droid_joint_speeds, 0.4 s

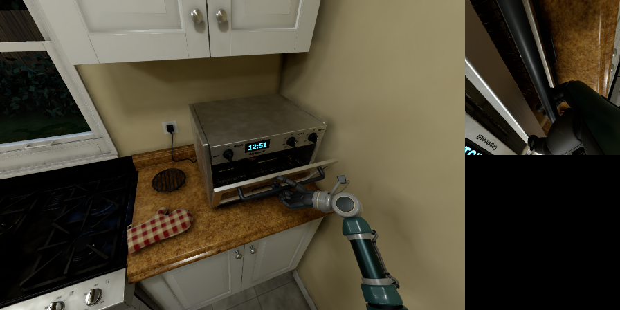R joints -4 31 23 106 83 -64 118, 530 -298 1144, 70 67 25, 30 4 -95, 38, tips 15 19 125, 24 72 126, 6 72 125, -10 40 66, -21 39 60. Torso joints 881. Base. Head -14 37. Camera 135 -27 1616, 77 -19 -61, -25 -97 0

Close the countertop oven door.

[0.43, 0.09, -0.26, -0.21, -0.11, -0.01, 0.18, 0.62, -0.002, 0.008, 0.000, 0.000, 0.000, 0.000, 0.000, 0.000, 0.000, 0.000, 0.000, 0.000, 0.000, 0.000, 0.000, 0.000, 0.000, 0.000, 0.000, 0.00, 0.00]
